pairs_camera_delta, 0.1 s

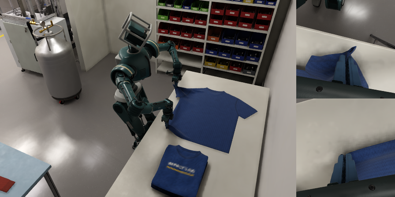R 142 198 1834, 2 77 63, 43 -58 69, 4. L 250 -113 2170, 3 78 62, 42 -58 70, 4. Base. Camera 2156, -3 -78 -63

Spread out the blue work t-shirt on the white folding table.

R: position x=-1 y=+0 z=+0 rotation rx=-0.1 ry=+0.0 rz=-0.1 grip=-2 | L: position x=-1 y=-1 z=+0 rotation rx=+0.0 ry=+0.1 rz=-0.1 grip=-2 | base forward=-50 left=+0 turn_left=+0.0
